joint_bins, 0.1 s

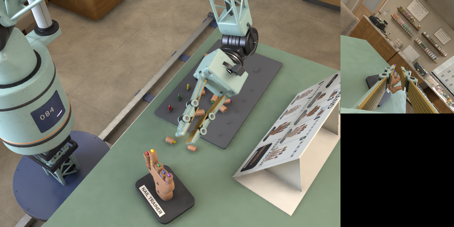R joints -32 54 108 -60 89 126, 679 56 203, 7 -98 -17, -78 -16 61, 22. Torso joints 121. Base. Camera 972 -414 968, -37 51 -78, 84 55 -5

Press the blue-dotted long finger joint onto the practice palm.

123 126 132 127 124 118 31 128 128 128 128
